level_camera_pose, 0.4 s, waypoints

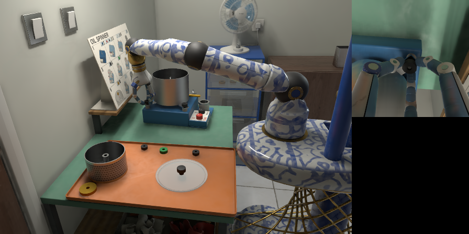R -150 486 1165, 13 99 4, -73 7 68, 22, tips 0 -21 147, 17 9 147, -14 10 147. Base. Camera 594, -2 44 90, 100 4 0
R462621541513599504427507568022t500500500i500500500m500500500 B500500500

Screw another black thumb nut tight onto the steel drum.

R463622541513599501442507581028t500499500i503502500m497502500
